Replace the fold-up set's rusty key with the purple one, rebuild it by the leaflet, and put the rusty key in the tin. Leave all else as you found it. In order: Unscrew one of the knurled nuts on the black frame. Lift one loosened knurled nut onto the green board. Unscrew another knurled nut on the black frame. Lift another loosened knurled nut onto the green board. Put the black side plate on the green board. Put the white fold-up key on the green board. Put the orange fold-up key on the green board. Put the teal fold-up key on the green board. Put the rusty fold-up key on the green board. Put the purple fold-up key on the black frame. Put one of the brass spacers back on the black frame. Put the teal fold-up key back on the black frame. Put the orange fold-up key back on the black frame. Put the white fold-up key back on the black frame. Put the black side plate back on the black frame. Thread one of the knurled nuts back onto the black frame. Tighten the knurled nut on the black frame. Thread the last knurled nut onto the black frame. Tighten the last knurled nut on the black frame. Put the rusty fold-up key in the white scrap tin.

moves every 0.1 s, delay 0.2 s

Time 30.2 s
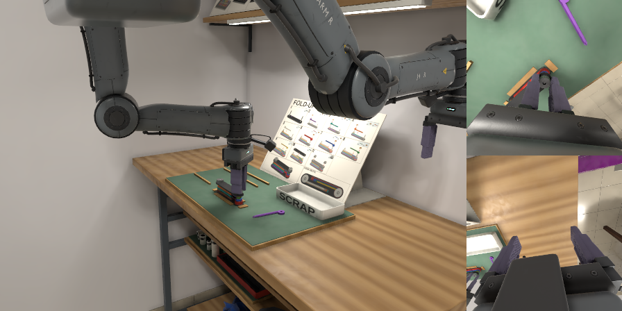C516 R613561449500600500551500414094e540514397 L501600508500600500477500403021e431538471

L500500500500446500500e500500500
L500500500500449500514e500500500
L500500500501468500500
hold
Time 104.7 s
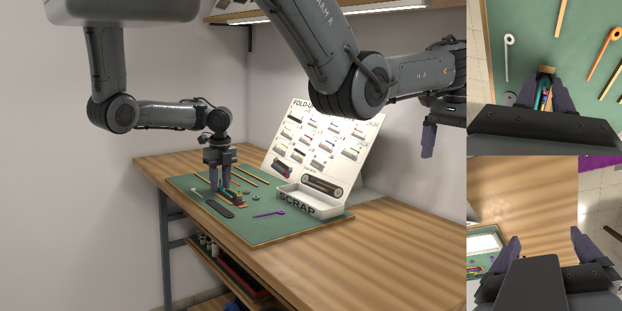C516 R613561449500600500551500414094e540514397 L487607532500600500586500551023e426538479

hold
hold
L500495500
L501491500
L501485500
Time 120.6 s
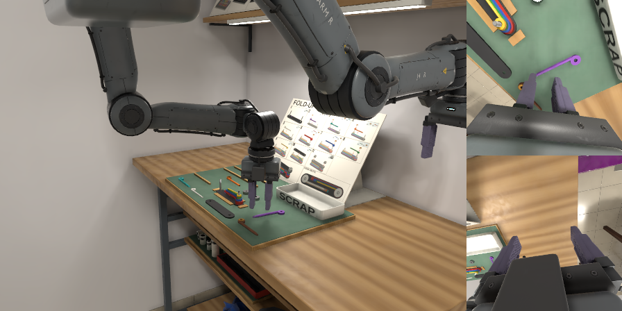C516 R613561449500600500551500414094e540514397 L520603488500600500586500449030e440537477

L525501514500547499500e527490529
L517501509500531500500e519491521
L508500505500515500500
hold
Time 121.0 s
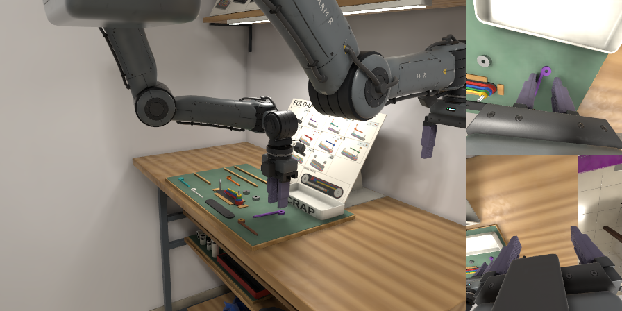C516 R614561450500600500551500414094e540514397 L529603493500600500546500411030e451533488

hold
hold
hold
L502507499
L503513499
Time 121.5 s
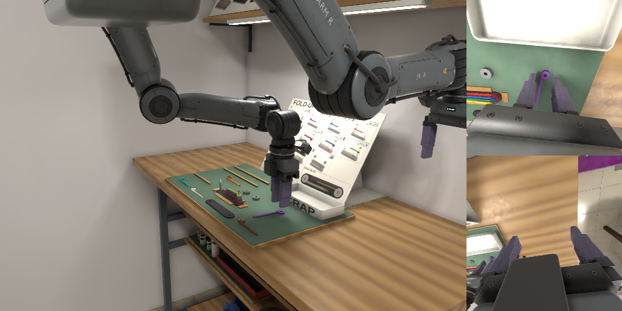C516 R613561449500600500551500414094e540514397 L529603493500600500542500409030e451533489

L501513500
L500510500
L500508500
L500506500
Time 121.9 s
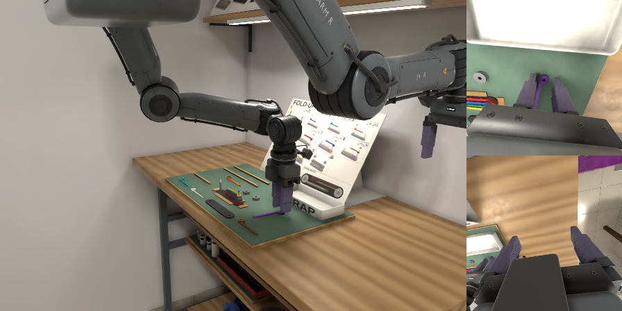C516 R613561449500600500551500414094e540514397 L530608492500600500542500409030e451532492

hold
L500501500
L500500500500500500484
hold
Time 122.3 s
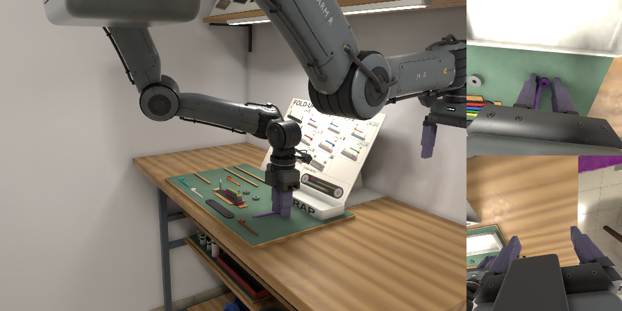C516 R613561449500600500551500414094e540514397 L530610493500600500542500409030e451532493

hold
hold
hold
hold
hold
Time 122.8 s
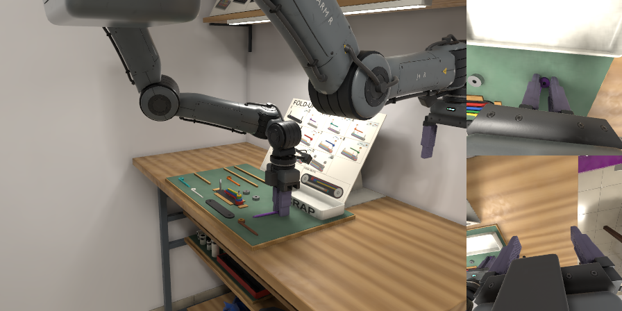C516 R613561449500600500551500414094e540514397 L530610493500600500542500409018e451532493

hold
L500488499
L499477501500499500500
L493475508500490500500e495509471
L483478517500480500500e487512458
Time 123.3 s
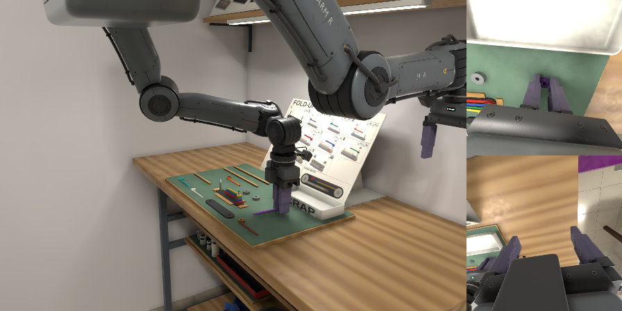C516 R613561449500600500551500414094e540514397 L530605493501600500543500410018e451532491

L470487525500469501500e480511461
L463493532500462501500
L462496535501459501500
L463498534501458501500
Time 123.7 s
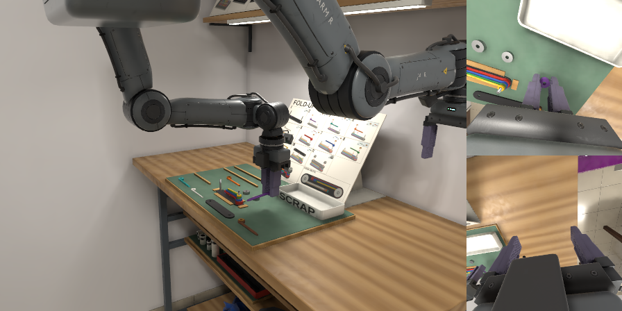C516 R613561449500600500551500414094e540514397 L519598503501600499577499436018e444537474

L463498534500459500500
L463498534500459500500
L463499533501459501500
L465499532501461501500
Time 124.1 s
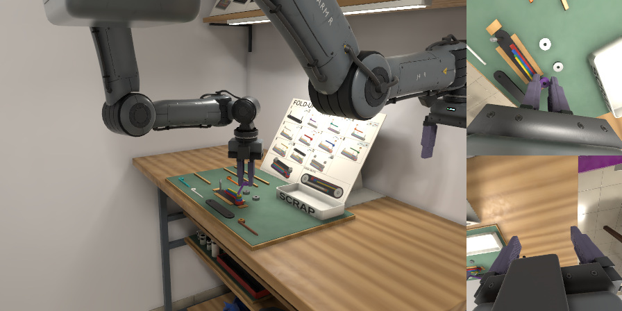C516 R613561449500600500551500414094e540514397 L502597518501600499600499495018e436538468

L469499528500466500500
L477499522500473500500
L486500513500484500500
L494500506501493500500
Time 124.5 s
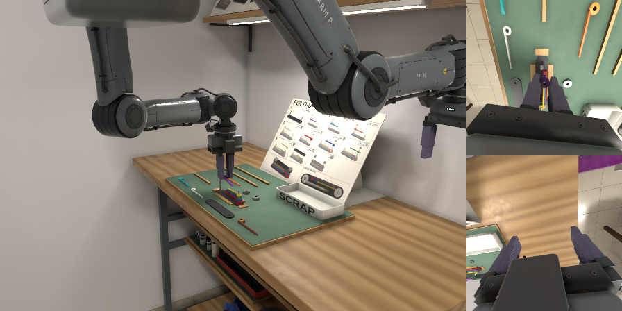C516 R613561449500600500551500414094e540514397 L489597530501600500589500545018e433538466

hold
hold
L500500500
hold
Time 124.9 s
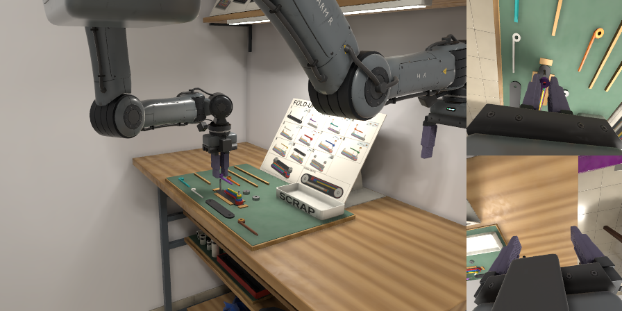C516 R613561449500600500551500414094e540514397 L487597532501600500586499551018e432538466

hold
L500503501
L500506501499500501500
L499507501
L500507500
hold
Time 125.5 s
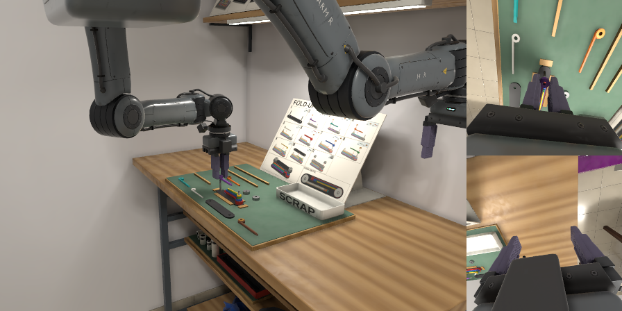C516 R613561449500600500551500414094e540514397 L487599532500600500586501551018e431539468

hold
hold
L500509501
L500518501
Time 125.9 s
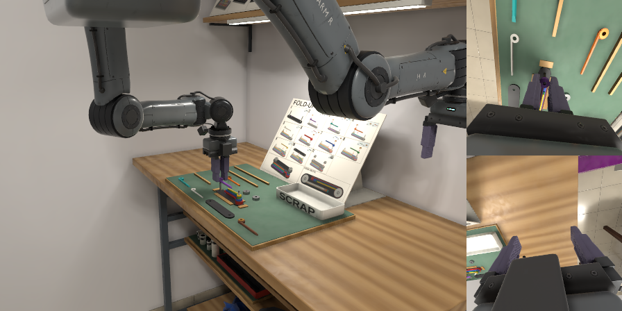C516 R613561449500600500551500414094e540514397 L487600532500600500586500551018e431539468

L500519500
L500515500
L500509500
L500505500
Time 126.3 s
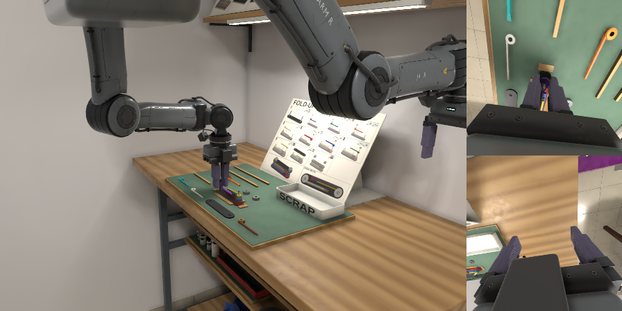C516 R613561449500600500551500414094e540514397 L487608532499600500586501551018e426538474

hold
hold
L500500500
hold
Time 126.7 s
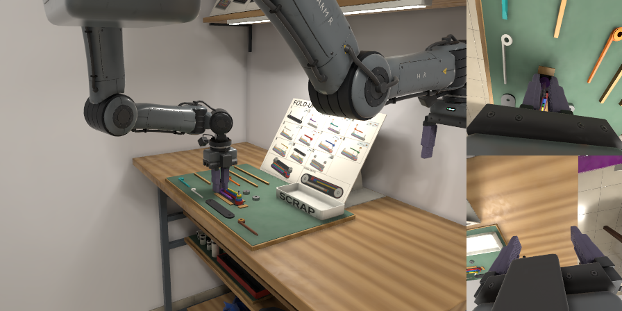C516 R613561449500600500551500414094e540514397 L487609532500600500586500551018e426538474

L500500500500500500512
hold
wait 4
L500488500
L500476500
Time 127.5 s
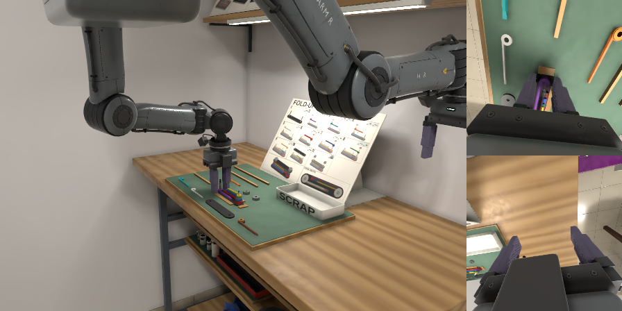C516 R613561449500600500551500414094e540514397 L487609532500600500586500551030e426538474

L501466500
L501462497500500500494
L506472480
L511488462
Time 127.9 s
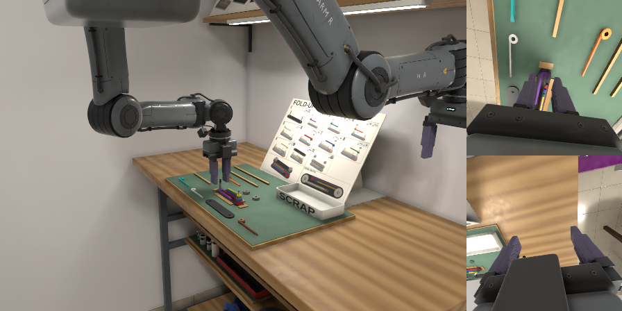C516 R613561449500600500551500414094e540514397 L487597532500600500586500551030e434538465

L513497453
L514500452
L514502453
L514504452
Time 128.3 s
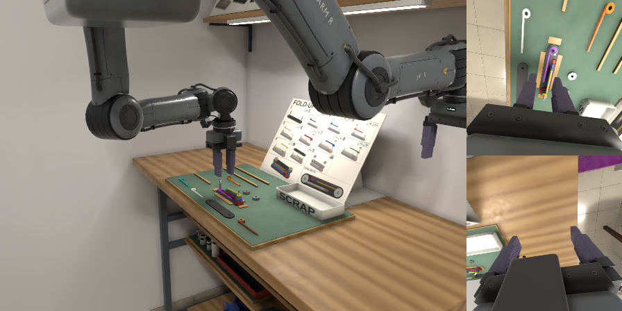C516 R613561449500600500551500414094e540514397 L493592513500600500586500551030e429538456

L514505452
L514506453
L514507454
L512510457
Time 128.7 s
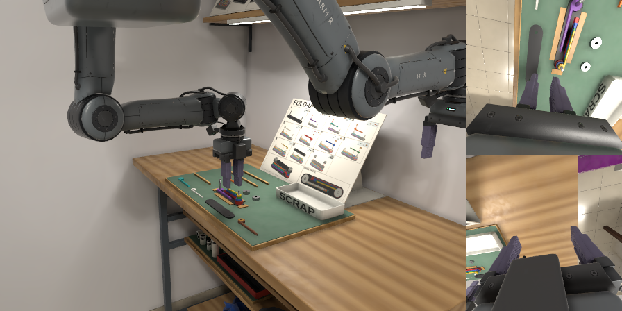C516 R613561449500600500551500414094e540514397 L498594494500600500586500551024e421537456

L508518472
L504523488
L501517497
L501508500
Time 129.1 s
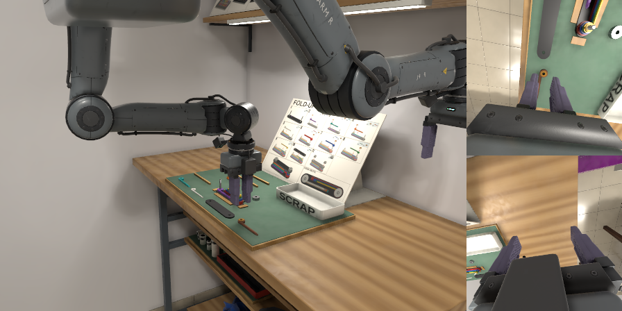C516 R613561449500600500551500414094e540514397 L502600479500600500586500551024e418538465

L501503500
hold
hold
hold
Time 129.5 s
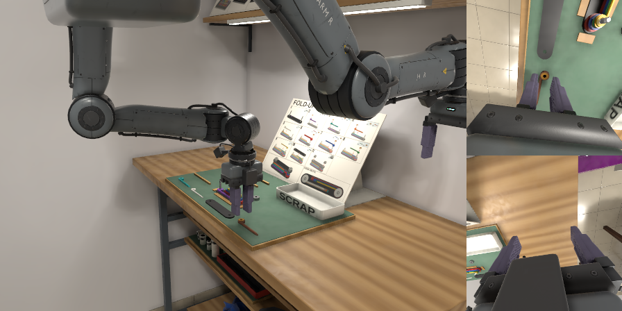C516 R613561449500600500551500414094e540514397 L503603479500600500586500551024e418538467

L500508500500499500500
L500515500500498500500
L499513501
L500507500
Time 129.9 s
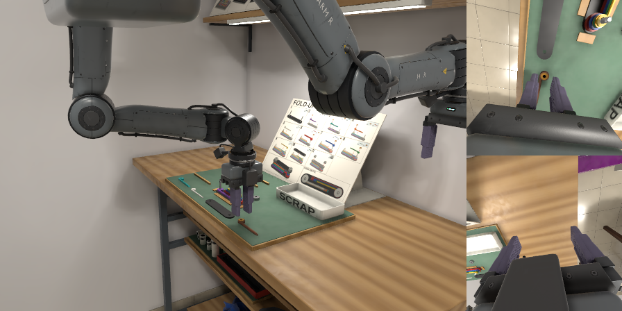C516 R613561449500600500551500414094e540514397 L503606479500600500586500552024e417538470

L500504500
hold
hold
L500500500500500500493
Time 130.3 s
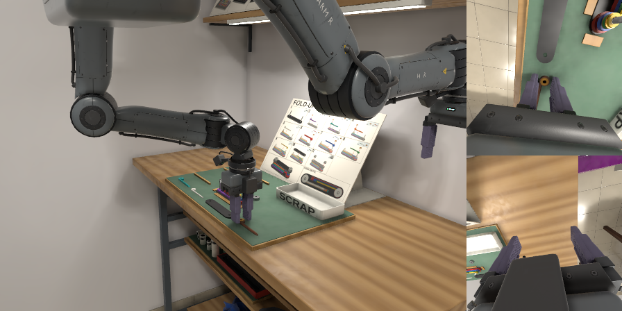C516 R613561449500600500551500414094e540514397 L503609479500600500585500552024e417538472

hold
hold
hold
hold
hold
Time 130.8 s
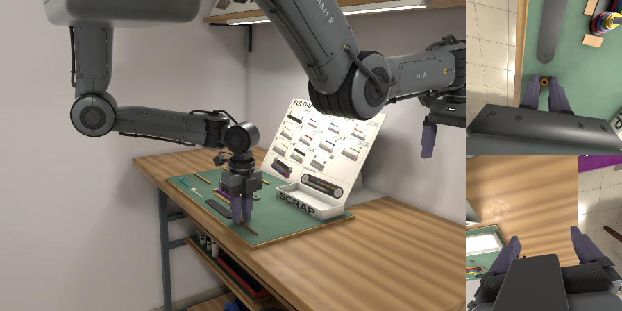C516 R613561449500600500551500414094e540514397 L503609479500600500585500552017e417538472

hold
hold
L500501500500500500493
hold
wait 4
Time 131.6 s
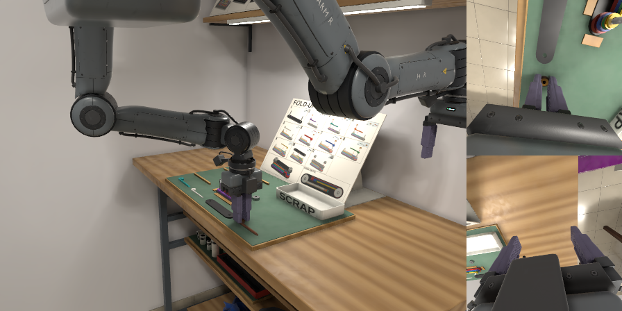C516 R613561449500600500551500414094e540514397 L503609479500600500585500552014e417538472

L500488499
L500475502
L496476518
L490483536
L485489547
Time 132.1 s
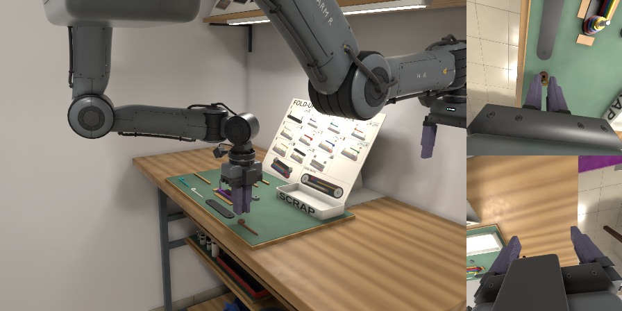C516 R614561449500600500551500414094e540514397 L502601482500600500585500552014e418538464

L484494551
L485497552
L485498553501501500500
L485498553
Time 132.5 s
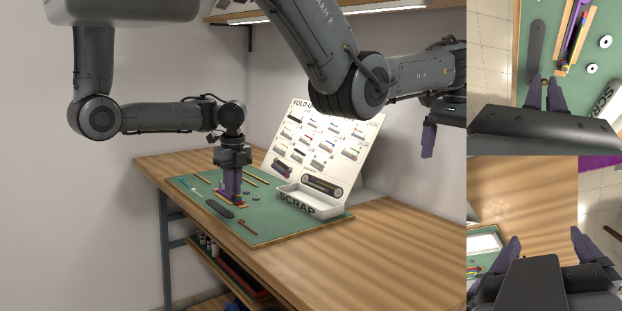C516 R613561449500600500551500414094e540514397 L495598504500600499585500552014e424538458

L485498552
L487499545
L490499536
L494499522
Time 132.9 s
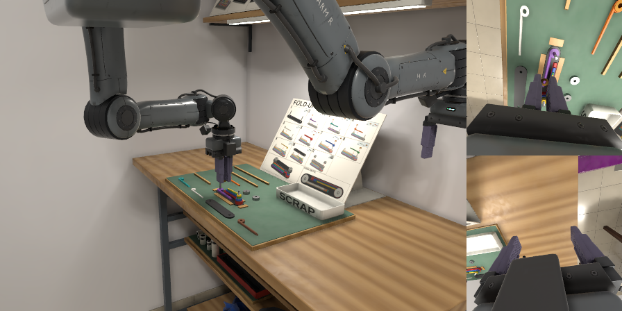C516 R613561449500600500551500414094e540514397 L489597526500600499586500552014e432538464

L497500510
hold
L500500500
hold
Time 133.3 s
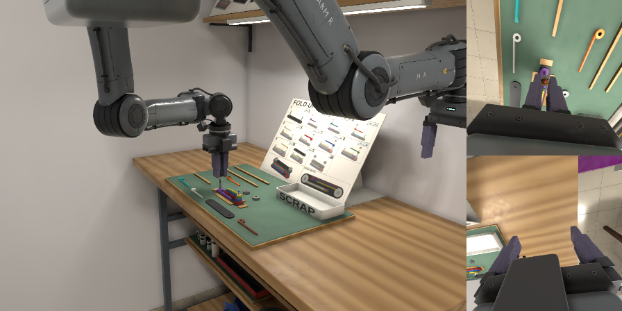C516 R613561449500600500551500414094e540514397 L487597532500600500586500552014e433538467

hold
L501503500
L501507500
L500508501
L499507501
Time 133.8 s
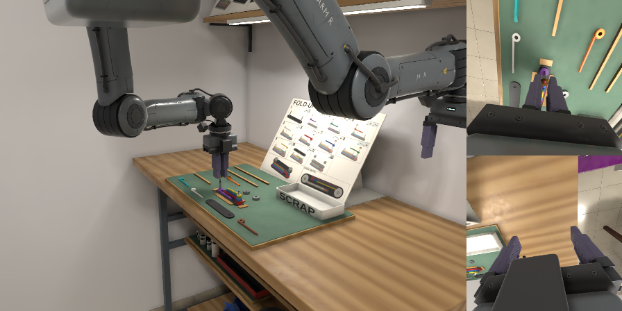C516 R613561449500600500551500414094e540514397 L487599532500600500586500552014e432538468

hold
hold
hold
L500508500
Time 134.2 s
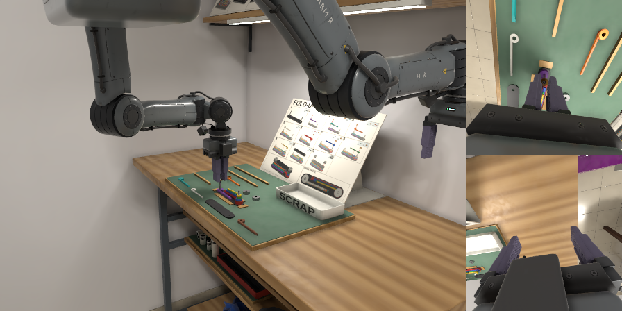C516 R613561449500600500551500414094e540514397 L487600532500600500586500552014e431539470

L500515500
L500514500
L500510500
L500508500
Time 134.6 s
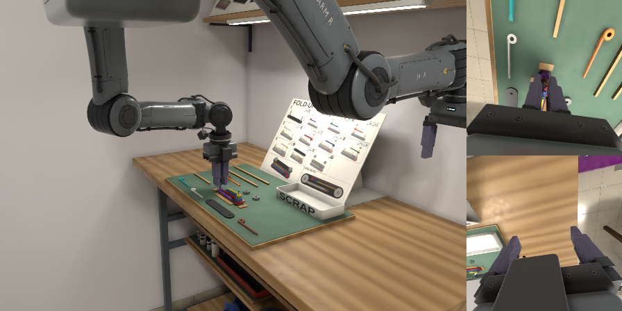C516 R613561449500600500551500414094e540514397 L487606532500600500586500552014e427538473

L500505500
L500503500
L500501500
hold
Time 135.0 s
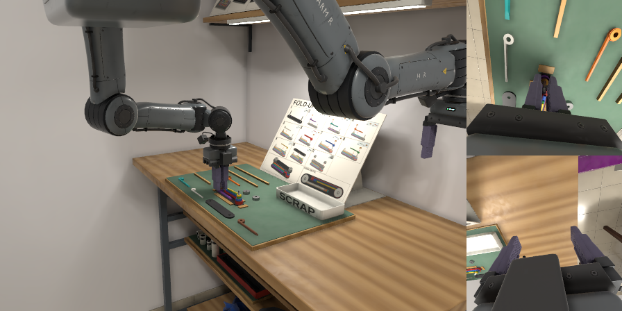C516 R613561449500600500551500414094e540514397 L487608532500600500586500552014e426538475

hold
L500500500500500500510
L500500500500500500509
hold
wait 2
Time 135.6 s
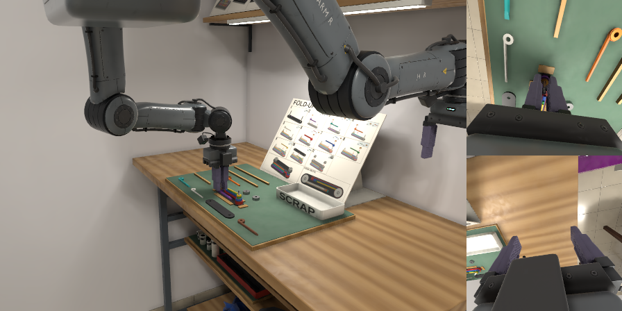C516 R613561449500600500551500414094e540514397 L487608532500600500586500552024e426538475

hold
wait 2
L500488500
L500476500
L500468501
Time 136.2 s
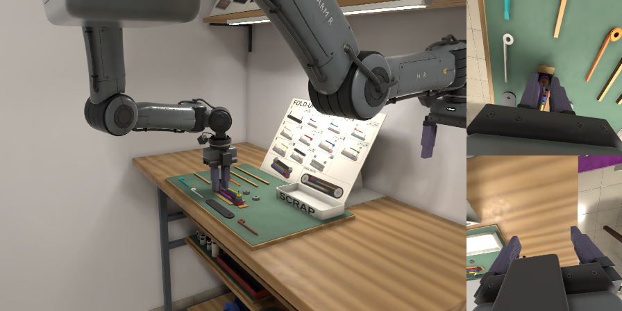C516 R613561449500600500551500414094e540514397 L487604532500600500586500552023e427538473

L496465504500500500507
L482476514
L468490525
L462498532500500501500
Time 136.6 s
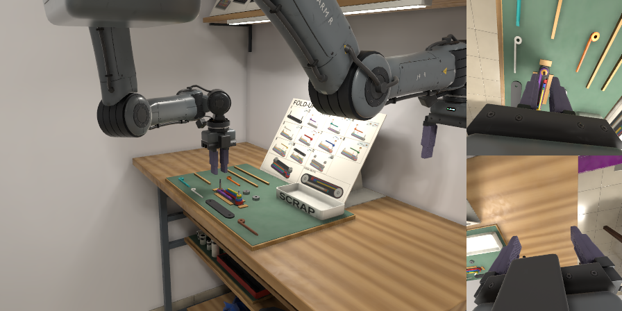C516 R614561449500600500551500414094e540514397 L482592536501600500586499551023e438538465

L462502532
L463504531
L462505530
L463507530
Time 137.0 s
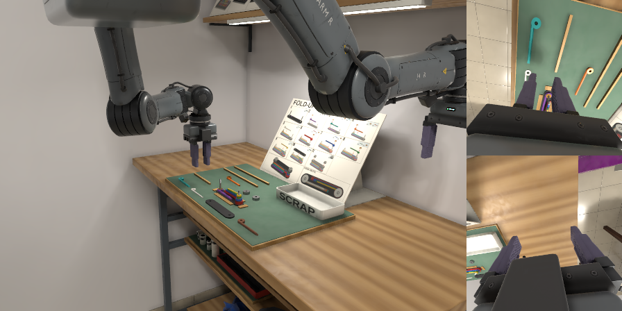C516 R614561449500600500551500414094e540514397 L467593549500600500586500551030e439538471

L467511528
L478518518
L490523508
L497517501
